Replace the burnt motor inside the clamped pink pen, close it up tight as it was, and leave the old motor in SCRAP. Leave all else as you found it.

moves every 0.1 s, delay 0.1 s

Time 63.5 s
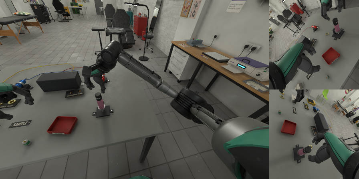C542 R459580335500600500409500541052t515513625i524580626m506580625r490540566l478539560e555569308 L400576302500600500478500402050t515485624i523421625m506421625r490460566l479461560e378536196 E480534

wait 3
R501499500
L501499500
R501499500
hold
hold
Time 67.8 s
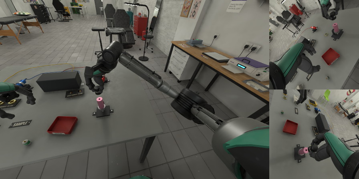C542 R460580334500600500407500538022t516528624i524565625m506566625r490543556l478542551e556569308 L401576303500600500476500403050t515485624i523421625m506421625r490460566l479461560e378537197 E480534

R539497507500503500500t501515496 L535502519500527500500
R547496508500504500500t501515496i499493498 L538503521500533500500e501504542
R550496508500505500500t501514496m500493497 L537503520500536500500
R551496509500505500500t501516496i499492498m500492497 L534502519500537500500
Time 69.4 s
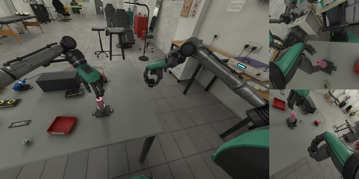C542 R526575346500600500418500557023t515527624i524564625m506566625r490543556l478542551e609559286 L457584333501600499416501554050t515485624i523421625m506421625r490460566l479461560e415542270 E480534

L505517503
L501510501
L500503500
R500500500
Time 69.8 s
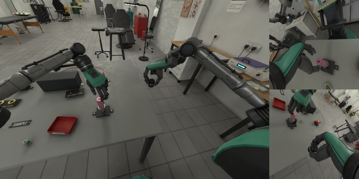C542 R526575346500600500418500557023t515527624i524564625m506566625r490543556l478542551e609559287 L460590335500600500418500557050t515485624i523421625m506421625r490460566l479461560e422544273 E480534

hold
L499501500t500497500i500502500m500502500
L497506501t500494500i500505500m500504500
L496512503m500504500
L497518503t500496500i500504500m500504500
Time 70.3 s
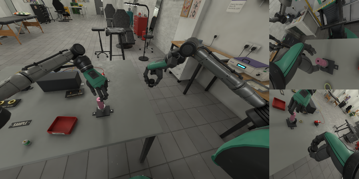C542 R526575346500600500418500557023t515527624i524564625m506566625r490543556l478542551e609559287 L459591335500600500418500557045t515483624i523423625m506423625r490460566l479461560e421544273 E480534

L499521501t500501500i501500500m500500501
L500518500t500492499i500504500m500504500r500500498l500500498
Rt502514497m500493498 L500513500t500499500i500502500m500502500r500500499l500500499
L500506500500498500500t500497500i500504500m500505500
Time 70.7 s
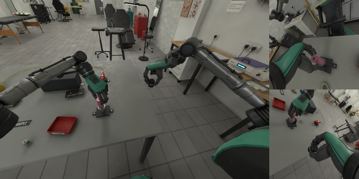C542 R526575346500600500418500557023t515527624i524564625m506566625r490543556l478542551e609559286 L459599336500600500418500557035t515477624i524428625m506427625r490460565l479461559e423547273 E480534

L500502500500496500500t500498501i500504500m500505500r500500501
Li500504500
Lt500497500i500504500m500505500
Lt500495500i500504500m500505500
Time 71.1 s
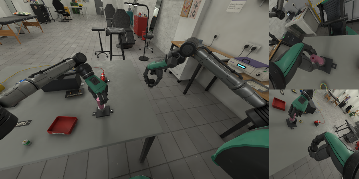C542 R526575346500600500418500557023t516527624i524565625m507566625r490543556l478542551e609559287 L459600336500600500416500554027t516474625i524432625m506433625r490460566l478461559e423548273 E480534

L500499499500499499500i500504500m500505500
L499499499500494499500t500498500i500501500m500501500
L499500500500489500500t501485496i499506498m500507497r500499498l501500499
L499500499500484500500t503472490i498512496m500513494r500500497l501500497e480501490
L500499499500479500500t504466485i498516494m499517492r500500497
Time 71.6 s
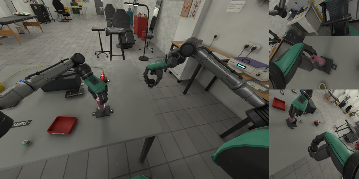C542 R526575346500600500418500557023t516527624i524565625m507566625r490543556l478542551e609559286 L458600336500600500412500547023t515472625i524434625m506434626r490460566l479461559e420549271 E480534

L500499499500474500500t506467486r500500497l501500497
L500499499500469500500t508467486i497517495m499519492r500500497
L500499499500463500500t510467486r500500497l501499498
L500499499500457500500t511467486m500520491r500500497l500500498e465499471
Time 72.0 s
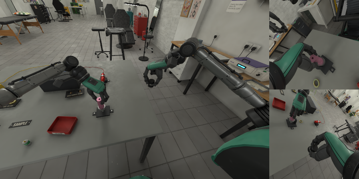C542 R526575346500600500418500557023t516527624i524565625m507566625r490543556l478542551e609559287 L458601336500600500401500514020t510470624i525436625m505434625r490460561l479461555e409551264 E480534

L499499499500452500500
L500499498500449500500m500519491r500499497l500500498
L500500497500450500500
L501500496500452500500
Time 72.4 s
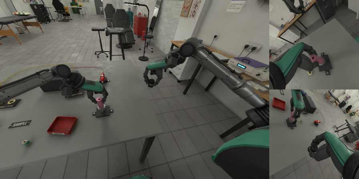C542 R526575346500600500418500557023t516527624i524565625m507566625r490543556l478542551e609559286 L458600336500600500413500451021t516471624i524435626m507435625r490460558l479461553e396549253 E480534

L501500496499454500500i497518493r499499499l500499499
L502500496499454500500
L502500496499453501500
L503500496499450501500m498519491r500498499l500499499
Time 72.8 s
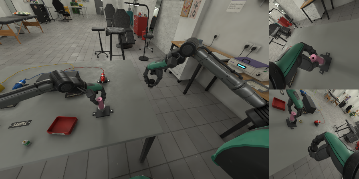C542 R526575346500600500418500557023t516527624i524565625m507566625r490543556l478542551e609559286 L458600335501600500461500408021t515470624i525435625m507435625r490459557l479460552e392546249 E480534

L503500497499446501500
L503500497499444501500
L503500498498444501500e536506533
L504499498498445501500
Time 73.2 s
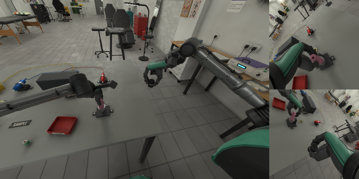C542 R526575346500600500418500557023t516527624i524565625m507566625r490543556l478542551e609559286 L459600335501600501533500406021t516470624i525434625m506435625r490457556l478459551e400549257 E480534

L504499499498445502500
L504500499498444501500e547496530
L504500499498444501500e546479528
L503500500498445501500e545471524
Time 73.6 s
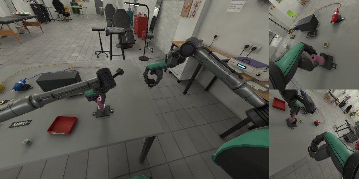C542 R526575346500600500418500557023t516527624i524565625m507566625r490543556l478542551e609559286 L459600335501600501585499448021t517470624i525434625m506435625r490457556l478459551e416550269 E480534

L503499500498447501500e545476519
L502499500499454501500e538483513
L502499500499464500500e530489509
L502499500499480500500
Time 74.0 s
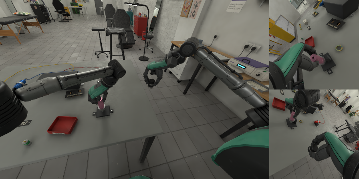C542 R526575346500600500418500557023t516527624i524565625m507566625r490543556l478542551e609559287 L459600336500600501596500528021t518470624i525434625m506435625r490457556l478459551e433541277 E480534

hold
L502499500499499500500
hold
Lt502468486i496520493m499518492
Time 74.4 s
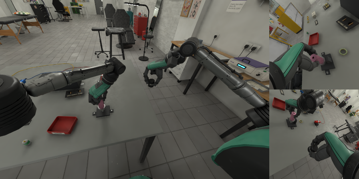C542 R526575346500600500418500557023t516527624i524565625m507566625r490543556l478542551e609559287 L459600336500600500590500544020t518470624i525434625m506435625r490457556l478459551e437540278 E480534

Lt501477492i497514496m500513495
L500499500500502500500t500493498i499504499m500504499
L499499499500504500500t500501500i501500500m501499500
Lt500501500i501499500m500499500
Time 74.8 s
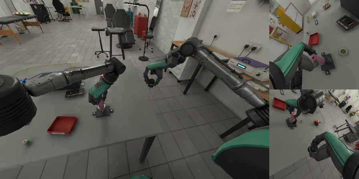C542 R526575346500600500418500557023t516527624i524565625m507566625r490543556l478542551e609559287 L459600336500600500590500544022t518471624i524433626m506435625r490457556l478459551e437540278 E480534

L499500500499504500500t500501500i500498500m500498500e499495500
L500500500499514500500t500501500i500498500m500497500e493487498
L500499499500528500500t499506500i500494500m500494500r500501502l500501501
L499499498500542499500t498507500i500496500m500492500r500503503l501502505e471480492
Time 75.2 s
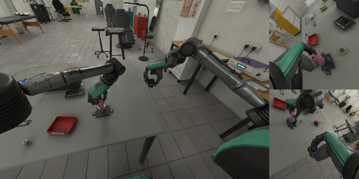C542 R526575346500600500418500557023t516527624i524565625m507566625r490543556l478542551e609559286 L459600336500600500594500534026t518473624i524431626m506432626r490457556l478459551e435537277 E480534

L499499499500552499500m500495500r500502506l500501504
L499499499500557500500t498502500i499500500m500499500r500500504l500501503
L500499499500557500500r500500503l500500504
L500499499500557500500r500500502
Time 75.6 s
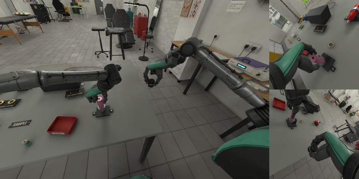C542 R526575346500600500418500557023t516527624i524565625m507566625r490543556l478542551e609559287 L459600336500600500594500467038t516479624i524427626m506426626r490459561l478460555e421530273 E480534

L499500498500558499500r500500502l501500504e456493471
L499500499501558499500r500500502l501500502e458494468
L499499499501557499500r500500502
L499499500500554499500e472498473
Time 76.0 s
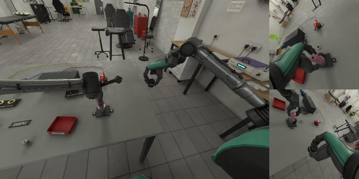C542 R526575346500600500418500557023t516527624i524565625m507566625r490543556l478542551e609559286 L459600335500600499540500408038t515479624i524427626m506427626r490459564l479461559e404527262 E480534

L499500499500551499500r500501501
L499500501500546499500r500501501
L499499501500541499500
L498499502500538499500
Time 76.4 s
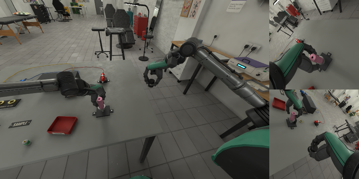C542 R526575346500600500418500557023t516527624i524565625m507566625r490543556l478542551e609559287 L459600335499600500476499403038t515479624i524427626m506427626r490460565l479461559e395527253 E480534

L499499502500537499500
L500500502500538499500e500533502
L500500501501539499500e505539507
L499500500500545499500e515538514
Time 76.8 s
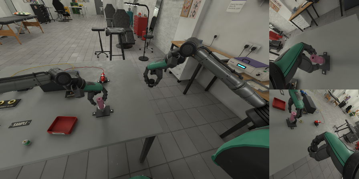C542 R526575346500600500418500557023t516527624i524565625m507566625r490543556l478542551e609559287 L458600336499600499425499434038t515479624i524427626m506427626r490460566l479461559e394534253 E480534

L499500500500552499500
L500500501500557499500
L501501501501558500500t500499500i500502500m500502500
L502499501501552500500t500495500i500506500m500506500
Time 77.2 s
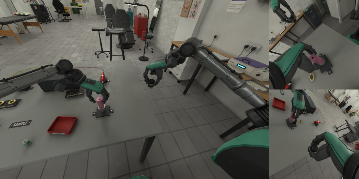C542 R526575346500600500418500557023t516527624i524565625m507566625r490543556l478542551e609559287 L458600336500600499400500498038t515479624i524427626m506427626r490460566l479461559e404546262 E480534

L501499500500543500500i500506500e548493528
L500499500500526501500t500495500i500506500m500506500
L499499500501509502500t500496500i500505500m500505500
L499500500500493501500t500496500
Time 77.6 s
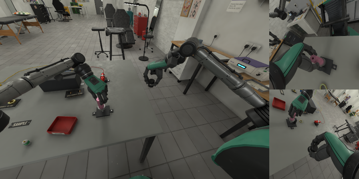C542 R526575346500600500418500557023t516527624i524565625m507566625r490543556l478542551e609559286 L458600336502600499415502552028t515475624i524433626m506432626r490460566l479461559e421545273 E480534

L499500500500482501500t500496499i500503499m500502499
L498500500500470501500t501490497i499506498m500505497r500499498l500500498
L498500499500460501500t502484495i498509497m500508496r500500497e457502474
L498500499500450501500t502484495r500500497l501500497
